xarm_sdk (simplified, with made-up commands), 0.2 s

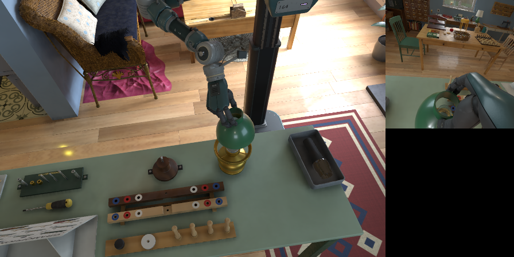R 488 -287 330, 17 41 -90, 94 -34 2, 48, tips 14 10 124, 23 73 126, 6 74 125, -10 43 56, -22 42 51. Base. Camera 1056 -426 1067, -59 0 -81, 10 99 -8
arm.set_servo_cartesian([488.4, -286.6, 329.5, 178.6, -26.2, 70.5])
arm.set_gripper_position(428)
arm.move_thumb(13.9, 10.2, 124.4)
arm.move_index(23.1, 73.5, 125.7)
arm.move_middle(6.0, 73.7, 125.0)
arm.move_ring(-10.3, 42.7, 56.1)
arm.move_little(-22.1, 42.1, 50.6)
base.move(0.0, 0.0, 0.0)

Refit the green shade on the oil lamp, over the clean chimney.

arm.set_servo_cartesian([487.5, -286.7, 281.8, 178.6, -26.3, 70.4])
arm.set_gripper_position(298)
arm.move_thumb(16.3, 33.3, 121.4)
arm.move_index(22.5, 60.2, 122.5)
arm.move_middle(6.3, 64.9, 122.8)
arm.move_ring(-10.6, 42.1, 55.7)
arm.move_little(-21.5, 41.7, 51.0)
base.move(0.0, 0.1, 0.0)
